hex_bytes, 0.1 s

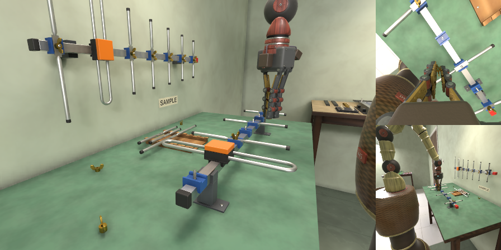R 245 118 599, -1 100 -1, -45 1 89, 9. Base. Camera 246, 0 26 97, 100 0 0

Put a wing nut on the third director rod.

7E78DD811800800800F36800800800
